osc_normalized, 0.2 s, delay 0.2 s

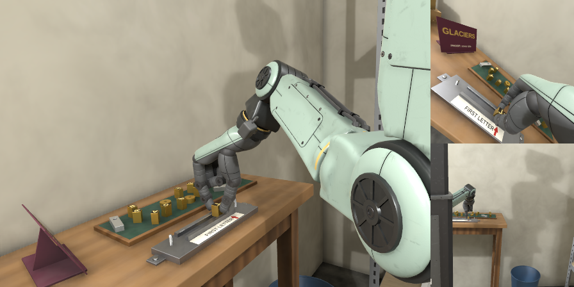R 398 -325 41, 5 -3 -100, 97 -22 5, 3, tips 20 41 148, 22 72 150, 8 54 76, -14 52 67. Base. Camera 153 254 285, 38 -91 -19, -93 -37 -6

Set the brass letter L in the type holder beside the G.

[-0.002, -0.004, -0.003, -0.004, 0.005, 0.000, 0.91, -0.003, -0.013, 0.003, 0.000, 0.012, 0.003, 0.000, 0.000, 0.000, 0.000, 0.000, 0.000, 0.000, 0.000, 0.000]
